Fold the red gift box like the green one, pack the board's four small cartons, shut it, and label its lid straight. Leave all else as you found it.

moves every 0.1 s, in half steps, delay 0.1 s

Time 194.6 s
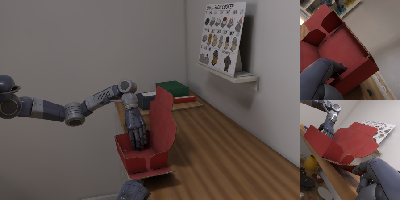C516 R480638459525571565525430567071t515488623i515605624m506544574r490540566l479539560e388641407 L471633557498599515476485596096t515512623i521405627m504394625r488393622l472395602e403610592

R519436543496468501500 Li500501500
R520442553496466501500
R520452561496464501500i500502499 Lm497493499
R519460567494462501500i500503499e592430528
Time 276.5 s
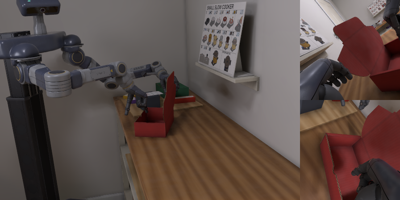C516 R476613598490599493585512551065t515492624i515601625m506544575r490540566l479539559e409558526 L518610659519583447472556578063t515492624i521415625m504414626r487414622l472412609e432600725

R496498499
R496500499 L496498499
R496500499
hold
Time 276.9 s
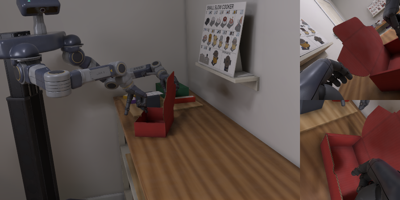C516 R475613598490599493585512551065t515492624i515601625m506544575r490540566l479539559e409558526 L518609659519583447472556578063t515492624i521415625m504414626r487414622l472412609e432600725

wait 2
Ri501500500
Rt500499500i502502500m500500511r500500503l500500501
Rt500497499i504503499m499514534r499502527l501498514
Rt500496499i505504499m498537546r496527551l499510538
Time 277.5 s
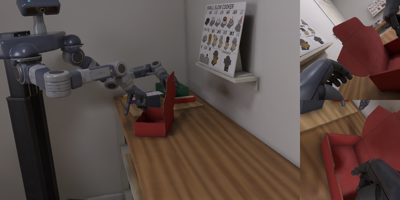C516 R475613598490599493585512551066t515492624i516602625m506543582r490540568l479538560e409558526 L518609659519583447472556578063t515492624i521415625m504414626r487414622l472412609e432600725

Ri504504499m499557536r496560549l494542546
Rm499541517r498559527l492564527
Rm500523502r501534505
Rm500512500r501514498l500522495
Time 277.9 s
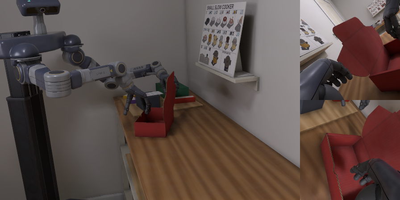C516 R475613598490599493585512551096t515488623i521605624m504597626r487596623l472589609e409558526 L518609659519583447472556578063t515492624i521415625m504414626r487414622l472412609e432600725

Rm500508499r500508499l500509495
R500516500t500505502i500499501m500499500r500501499l500502499
R502548501t500510503i500497501m500494500
R505570503t500502501m500497500r500498500l500500501
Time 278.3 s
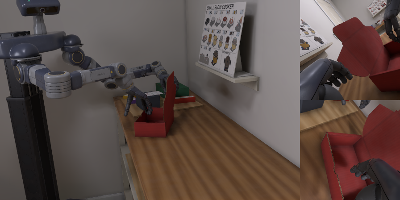C516 R476616598490599493585512551096t515490624i521604625m504603625r487603622l472602603e409559526 L518609659519583447472556578063t515492624i521415625m504414626r487414622l472412609e432600725

R507574504500498500500t500505501i500494501m500499500r500499500l500499501e504538509
R504568501t500498499i500498500e502532508
R495554497
R488542493
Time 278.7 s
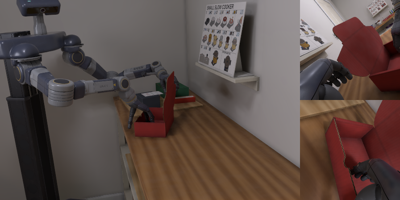C516 R477633598489599493585513552092t515494624i521600625m504601625r487601622l472601604e410569528 L518609659519583447472556578063t515492624i521415625m504414626r487414622l472412609e432600725

R485534489
R483534490m500501501
R485532491m500499502
Ri500499501m500497503
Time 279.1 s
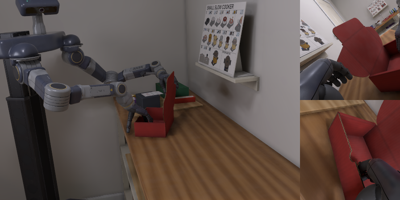C516 R476635598494600495585507552095t515493624i521602625m504604623r487601622l472601604e407571527 L517609659519583447472556578063t515492624i521415625m504414626r487414622l472412609e432600725

hold
Ri500498501m500495504
L516506492498500500500
Rm500494504 L548514479493502498500
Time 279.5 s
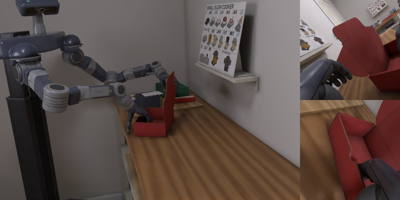C516 R476635598496600496585506552095t515493624i521602626m504604623r487601622l472601604e406572526 L518609659519583447472556578063t515492624i521415625m504414626r487414622l472412609e432600725

Rm500494504 L555518463491504498500
Ri501498500m500493504 L533514450493504498500
R490528494m500494504 L499506455498498499500
Rm500494504 L470500473502492501500
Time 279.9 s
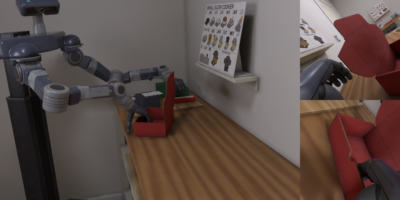C516 R476635598496600496585505552093t515493624i521600626m504603624r487601622l472601604e406572526 L527613650519579442475561575063t515492624i521415625m504414626r487414622l472412609e440598717

Rm500494504 L449498488507488502500e457526532
Ri500501500m500494504 L439498495511484503500e446526541
Rm500494504 L433498488516478506500i501498500
Ri499501500 L434498476519472510500i502498500
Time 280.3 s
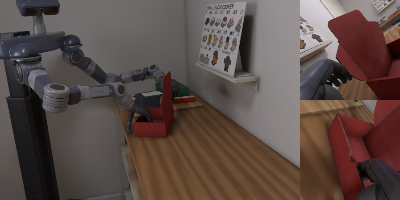C516 R476634598496600496585505552093t515493624i522600626m504602625r487601622l472601604e406572526 L516613649523583449465556575062t515492624i520416625m504414626r487414622l472412609e431603722

L441496463517466510500
L450492451515462509500
Rm500493503 L460492442510460508500i501499500
L475492434507456504500
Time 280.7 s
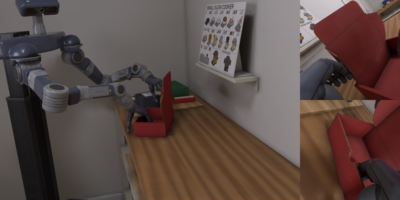C516 R476634598496600496585505552094t515493624i521601626m504602626r487601622l472601604e406572526 L504611640529590468439543566063t515492624i521415625m504414626r487414622l472412609e424607725

L488492431502452501500
L503494431500450498500
Rm500493503 L516498434499448496500
L530502439499448494500i501498500
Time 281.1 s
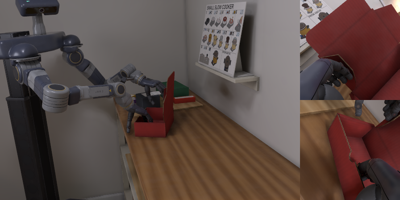C516 R476634598496600496585505552094t515493624i521601626m504602626r487601622l472601604e406572526 L503610628537590479421543544062t515492624i521415625m504414626r487414622l472412609e427611713

Rm500492502 L533506450499454494500
L525504467499468494500
Rm500492502 L503498487500486500500i500497500
L477490508504506509500
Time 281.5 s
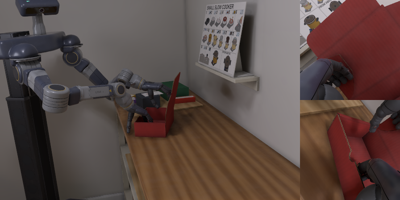C516 R476635598496600496585505552094t515493624i521601626m504602625r487601622l472601604e406572526 L508611620544589490413545519062t515492624i522415625m504415625r487414622l472412609e435611696

L456484522507518519500e504490526
Rm500491503 L441478529508524525500e508484533
L444464516508524525500
L467440492506514515500
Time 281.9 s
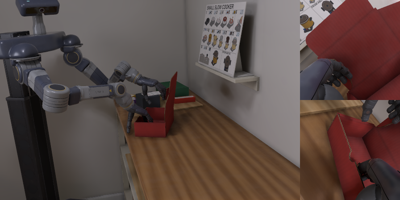C516 R476635598496600496585505552094t515493624i521601626m504602625r487601622l472601604e406572526 L498607625531595489411532533063t515492624i521413625m504415625r487414622l472412609e435610700

L486422469502504508500i500501500
L497410457501498504500i500502500
Rm500490503 L501424463e553436458
Rm500490504 L499460480500498500500
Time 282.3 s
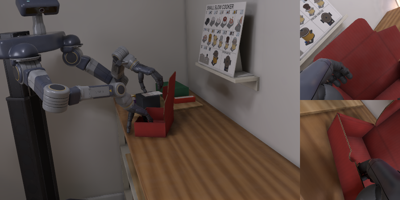C516 R476635598496600496585505552094t515493624i521601626m504602625r487601622l472601604e406572526 L495589618525596490411527536063t515492624i521414625m504414625r487414622l472412609e447598694

hold
hold
hold
hold
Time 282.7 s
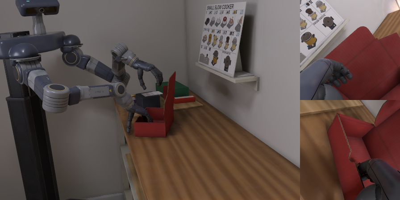C516 R476634598496600496585505552094t515493624i521601626m504602625r487601622l472601604e406572526 L495587617525596490410527535063t515492624i521414625m504414625r487414622l472412609e450594691

Rm500490503
Rm500489503 L504502499
L506504500
hold
hold
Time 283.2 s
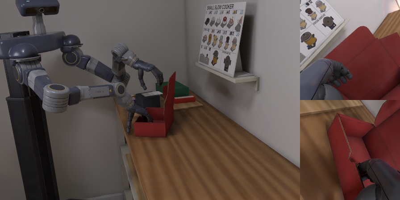C516 R476634598496600496585505552094t515493624i521601626m504602625r487601622l472601604e406572526 L495587617525596490410527535063t515492624i521414625m504414625r487414622l472412609e450594692

hold
R498506499t500507500i500495500m500490501r500495500l500498501 Lt500506500i500494500m500494500r501494500l500495499
R505480503494502516500t500513500i500488500m500487500r500488500l500493503e529472515 Lt500514500i500486500m500486500r501485500l500489496
R505444503t500512500m500490499r500488500e525452508 Lt500514500i500486500m500486500r500485500l500488495
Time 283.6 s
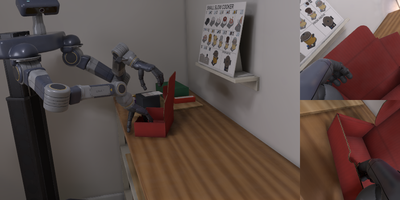C516 R476634598493600495585508552085t515497624i521597626m504597626r487598622l472600605e407571527 L496587617525596490410527535069t515495624i522411626m504411626r487411622l472409608e450594692

R496410499497502505500t500505500i500491499m500496499r500490500l500494503 L496500501500502500500
R486404485501500498500t500504500i500497500m500495500r500495500l501493502 L489508507503510503500
R484418463507498488500t500504500i500501500m500499500 L483524513508520508500
R487448425518494475500t500510500i500499500m500498500e405518442 L473552517515538519500
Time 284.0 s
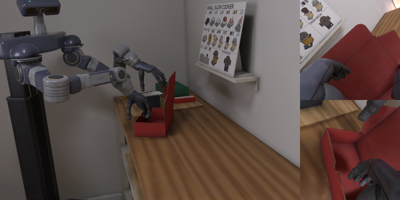C516 R476616596493600495585508551066t515507624i521587625m504588625r487586622l473590609e408562525 L495589617523597491412525540093t515507624i522399625m504399626r487398622l472399604e450595693

R489476393526490463500t500502500e360560437 L465578523523554527500
R494490380530490457500t500506500i500495500m500496500e349592460 L461586526526560528500
R504492386530490457500t500496500i500499500m500498500e375606495 L461586526523560527500
R528494398526488463500 L472584520518546522500
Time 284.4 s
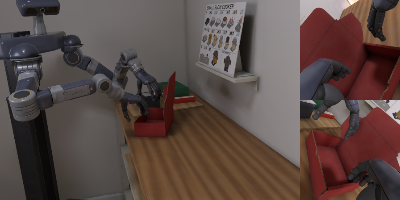C516 R475610574520597516579475555057t515513624i521584625m504586625r487586622l473588609e381573514 L487606623502600503433500574093t515507624i522399625m504399626r487398622l472399604e446599700

R552498414521488468500 L483586513512530515500
R566502425518486473500 L495586503506516509500
R564502434515486478500 L501584498
R539500459509492485500 L500572500
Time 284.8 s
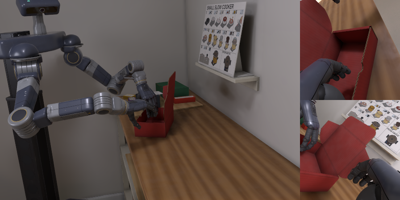C516 R489610554540584536564446556062t515509624i521585625m504585625r487586622l473588609e378593522 L484627624493599511450487585093t515507624i522399625m504399626r487398622l472399604e439605701

L495558505
R498498500500500498500 L491544513e476520512
R497498503 L488538518
L491536515
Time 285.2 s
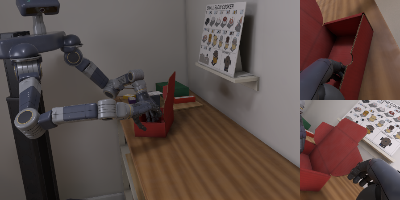C516 R491609552542583537561444555062t515509624i521585625m504585625r487586622l473588609e380594523 L483634625496600509449491586095t515507624i522399625m504397624r487398622l472399604e435609703

Li499501500
Lm501505504
L495530505i499502501m501506504
Li499502501m500506504
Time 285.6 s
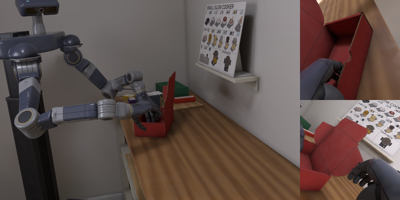C516 R491609552542583537562444555062t515509624i521585625m504585625r487586622l473588609e380594523 L483635626498600506449494586096t515507624i521398625m504395623r487398622l472399604e432611704

L494530508m500507504
R502500501e501492496 Li499502500
R504500501 Lm500508505
R504500501
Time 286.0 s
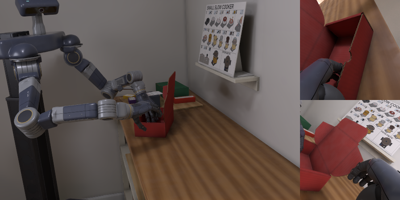C516 R491609552542583537562444556062t515509624i521585625m504585625r487586622l473588609e381593523 L483635625498600505449495586095t515507624i521399626m504396624r487398622l472399604e431612704

Lm500508505
Li500499500m500509504
Li501499500
R515504500502500500500
R547512498505496495500 Lm500510504
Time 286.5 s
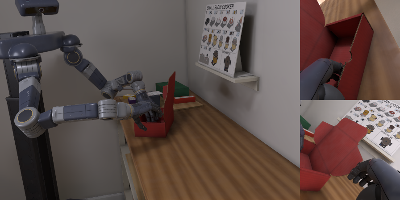C516 R492610552542583537561444555062t515509624i521585625m504585625r487586622l473588609e381593522 L483634625499600505449495586094t515507624i521399626m504397625r487398622l472399604e431612704

R567518505506492492500
R556516525507494494500 Lm500511503
R528508538
R493502539498506500500e482508494
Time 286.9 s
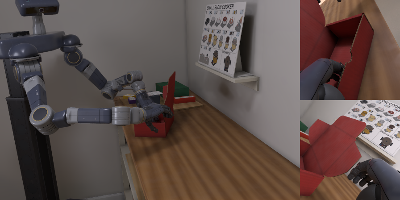C516 R503613555544579543557439555062t515509624i521585625m504585625r487586622l473588609e393593528 L484634625499600505449495586094t515507624i521399626m505398625r487398622l472399604e431612704

R466496536493510506500e451508479 Lm499510503
R449494534492516508500i501501500e436506475
R448494540490522511500e435492471 Lm500511503
R455494549489526515500i502502500e447466464
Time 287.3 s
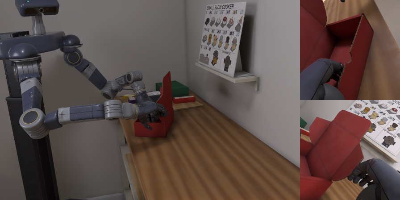C516 R495612561544583535565444551061t515509624i520584625m504585625r487586622l473588609e384595525 L483634625499600505449495586094t515507624i521399626m504398625r487398622l472399604e431612704

R464496553489528515500
R476496552493528512500i502502500e492442467
R486494551494526510500i501502500e509472487
R493492551496526509500 Lm500512503
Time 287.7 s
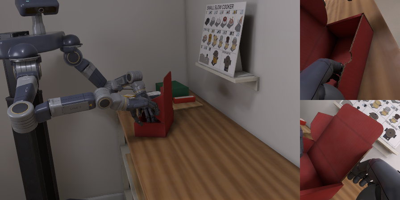C516 R488612571541589521580454539062t515509624i521585625m504585625r487586622l473588609e377585517 L483634625499600505449495586094t515507624i521399626m504397625r487398622l472399604e431612704

R503492553498530507500
R512492555497536503500 Lm500512503
R522492554498542500500
R534496553500548498500
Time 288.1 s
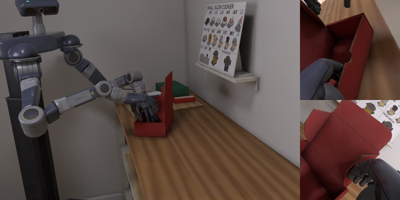C516 R489610581541591509589458519062t515509624i521585625m504585625r487586622l473588609e383592523 L484634625499600505449495586094t515507624i521399626m504398625r487398622l472399604e432612704

R548500550499552496500e585538582 Lm500513503
R556506541499554494500e589518581
R553506530498548492500
R536506518499532494500
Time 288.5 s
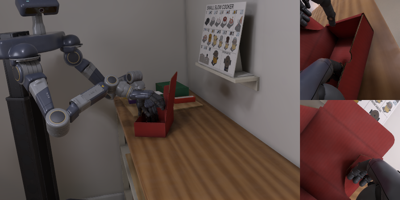C516 R499610590545589493588455485062t515509624i521585625m504585625r487586622l473588609e400601540 L484634625499600505449495586094t515507624i521399626m504398625r487398622l472399604e432612704

R508500508499512502500 Lm500514503
R474492503501494512500
R449484503503482520500i500503500
R433478505504474526500e482484463
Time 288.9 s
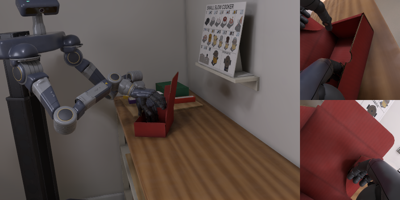C516 R496609591539592492590461482062t515509624i522586625m504585625r487586622l473588609e405600543 L484634625499600505449495586094t515507624i521399626m504398625r487398622l472399604e432612704

R443464512504476524500e500470469
R473440523502486516500 Lm499515503
R501420535500496508500i500499500 Lm500515503
R517410541499502504500i499498500
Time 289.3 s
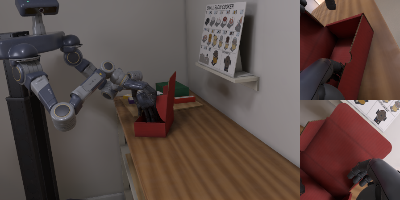C516 R488599595528596498596472492063t515508624i522588625m504585625r487586622l473588609e407595540 L483634625499600505449495586094t515507624i521399626m504398625r487398622l472399604e432612704

R519424534
R511462518500502500500e528468511 Lm500515503
hold
R500500500 Lm499516503
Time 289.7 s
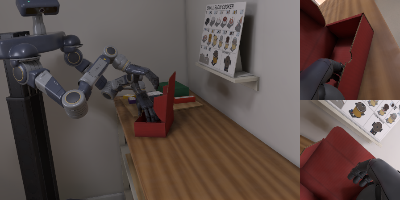C516 R491587600527596497596473490062t515508624i521586625m504585625r487586622l473588609e418584545 L484634625499600505449495586094t515507624i521399626m504398625r487398622l472399604e432612704

R500500500
hold
Rt500502500i500499500m500498500r500498500l500498500 Lm500516503
R517476496500502502500t500505500i500495500m500495500r500495500l500494500
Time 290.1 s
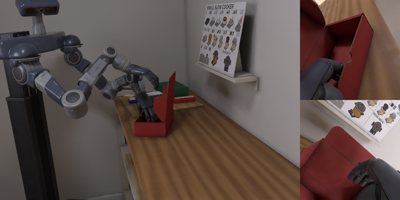C516 R491587600527596497596472490062t515508624i521586625m504585625r487586622l473588609e418584545 L483634625499600505449495586094t515507624i521399626m504398625r487398622l472399604e432612704

R538444488501508504500
R550424485501510506500t500505500i500495500m500495500r500495500l500494500 Lm500517503
R552420485500510506500t500504500i500495500m500495500r500495500l500494500e537428524
R556430484500508508500t500504500i500495500m500495500r500495500l500494500e531430523
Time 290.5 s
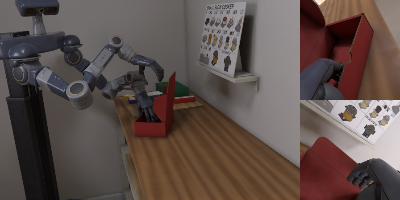C516 R499574597524597497596476485051t515514624i521580625m504579625r487580622l473580609e424576548 L484634625499600505449495586094t515507624i521399626m504398625r487398622l472399604e432612704

R562448484502508510500t500504500i500495500m500495500r500495500l500494500e529436532
R566478483503506512500t500504500i500495500m500495500r500495500l500495500e523454533
R566508485502502516500t500504500i500495500m500495500r500495500l500495500
R545532491502500514500t500504500i500495500m500495500r500495500l500495500
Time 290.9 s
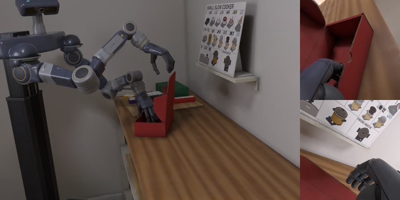C516 R513566593512599497597487480038t515519624i521573625m504572625r487573622l473572609e431560557 L483634625499600505449495586094t515507624i521399626m504398625r487398622l472399604e431612704

R516546498501500506500t500504500i500495500m500495500r500495500l500495500 Lm500518503
R500546500t500505500i500495500m500495500r500495500l500495500
R496534499500500498500t500505500i500495500m500495500r500495500l500495500
R496520501498500492500t500505500i501495500m500495500r500495500l500496500
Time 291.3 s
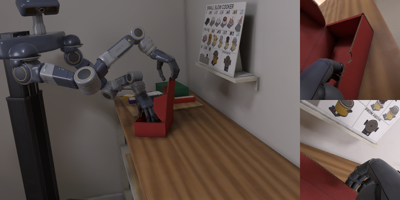C516 R515574593510600498597490480028t515524624i520567625m504567625r487567622l473566609e431564557 L484634625499600505449495586094t515507624i521399626m504398625r487398622l472399604e431612704

R497510503497500488500t500505500i501495500m500495500r500494500l500496500
R497504503497500486500t500505500i500495500m500495500r500494500l500496500
R497502503497500486500t499505500i500494500m500495500r500494500l500496500
R498500500497500486500t499505500i500494500m500495500r500494500l500496500
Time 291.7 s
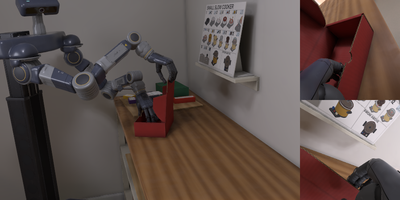C516 R515576593518598496596481480016t516530625i521561626m504560625r487560622l472561609e429568555 L484634625499600505449495586094t515507624i521399626m504398625r487398622l472399604e431612704

R496502501497500486500t500505500i500494500m500495500r500494500l500495500
R493504504496500478500t500505500i500494500m500495500r500494500l500495500e484522479 Lm501519502
R491508504494500469500t500505500i500494500m500495500l500495500
R488512503492500459500t500505500m500495500l500498500
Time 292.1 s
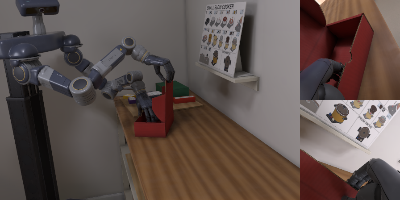C516 R514576593533594493592466481004t515535625i521554626m504554626r487553622l472556609e426573551 L484634625499600505449495586093t515507624i521399626m504398625r487398622l472399604e431612704

R488518503490500453500t501509497i499495498m500499499r500496499
R496526501490500453500t502521492i498487494m500497497l501498500
R506534499491502455500t504530485i498481490m500495495r501495498e458564488
R516542496491502457500t504529486i499483492m500493496r501494497l501496499e457560494
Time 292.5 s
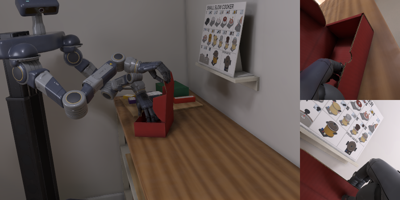C516 R513577593563576487575436485000t515538624i520552625m504552624r487552622l472556610e418585546 L484634625499600505449495586094t515507624i521399626m504398625r487398622l472399604e432612704

R519548495491500457500i499485493r502493497l501495498e460560504
R523554494492502459500t503525488r502492496
R525558492494502462500i501483492 Lm500520503
R523552494496500468500l501498500
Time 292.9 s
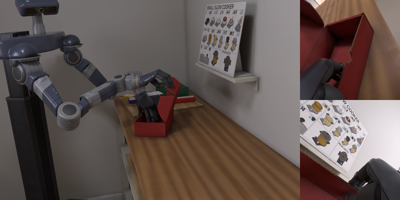C516 R518585592586548482547412491000t515540623i519552625m504552624r488552622l472553609e409600547 L484635625499600505449495586094t515507624i521399626m504398625r487398622l472399604e432612704

R519542495496500476500
R512528499499500488500i499485493r501494497
R506518500
hold
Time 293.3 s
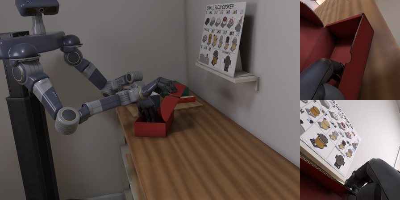C516 R520589591591537482536407493000t516539624i525551625m504551624r488551621l473552609e407603549 L484634625499600505449495586093t515507624i521399626m504399625r487398622l472399604e432612704

Ri494487494m501495498r500496498l500499500
hold
Rt501524490
R499498502501502510500t501511496i500494498m500497499r501498499 Lm500520502
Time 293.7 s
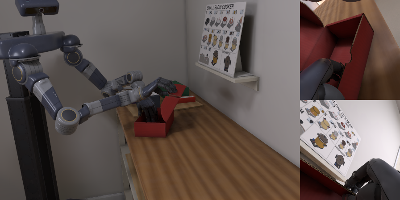C516 R520589591591537482536407492000t515539623i522551625m504552624r487551621l473551609e407603549 L484634625499600505449495586093t515507624i521399626m504398625r487398622l472399604e432612704

R490486502503502520500t501499500i504499500m500499500r501500500l500501500
R484478504506500525500t501498500i503501500m500501500r500501500l500503500e510482489
R485474506507500529500t501497500i502503500m500503500r500503500l500504500
R487474505507500535500t500497500i502505500m499504500r500504500l500505500
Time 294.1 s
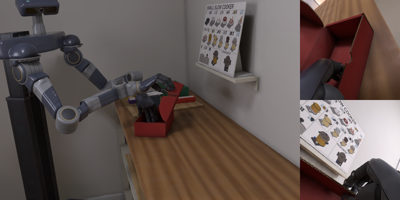C516 R517585592585550483549413489001t516536624i525553625m504553624r488552621l473553609e408601548 L484634625499600505449495586093t515507624i521399626m504399625r487398622l472399604e432612704

R491472504507500542500t500491500i501512500m499511500r501508499l500513500
R487466505506500538500t499483500i499518500m500518500r500519500l499520500
R482462509506500531500t499478500i497522500m500520501r500522501l500525500
R474454511506500523500t499474500i499524500m501521501r500524501l500525499e531452498
